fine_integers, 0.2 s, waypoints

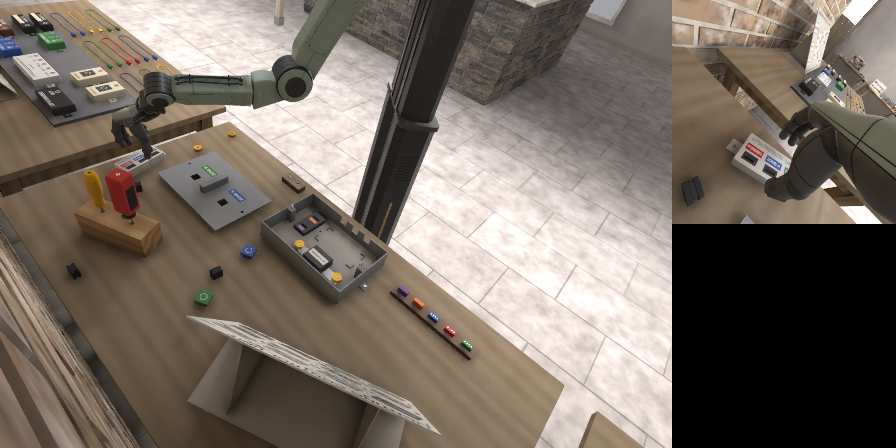R 689 81 69, 0 0 -100, 84 -54 0, 70, tips 20 12 149, 31 101 150, 8 101 150, -13 48 79. Base. Camera 245 1071 835, -14 -69 -71, -99 3 17
68937,8121,6877,27520,15142,-64,7032,1953,1151,14877,3083,10119,14997,781,10067,14969,-1326,4845,7933,0,0,0

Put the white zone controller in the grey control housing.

68943,8126,4766,27528,15132,-55,7063,2018,1091,14875,3072,10181,14992,784,10049,14966,-1324,4844,7942,13,-1,2
